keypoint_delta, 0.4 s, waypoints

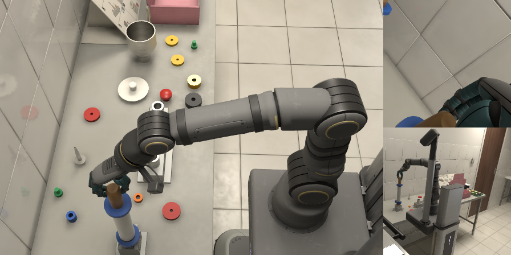R -167 863 402, 1 100 0, -100 1 -10, 23, tips 12 19 104, 17 56 105, 4 54 105. Base. Camera 1214, 0 84 54, 100 0 0

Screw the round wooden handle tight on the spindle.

R500500499473501475523500526t502516496i499492498m500495498 B500500500
